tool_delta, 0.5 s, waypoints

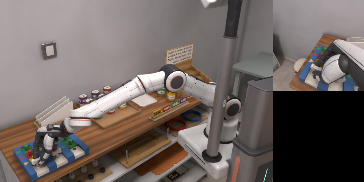R -428 753 884, -37 88 -30, -71 -6 70, 7, tips 21 45 177, 23 84 179, 8 62 95, -14 59 84, -31 58 76. Base. Camera 820, 0 44 90, 100 0 0

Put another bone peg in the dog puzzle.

R500501500499500502494t500505500i502492499m499499511r500498510l501498509 B500500500
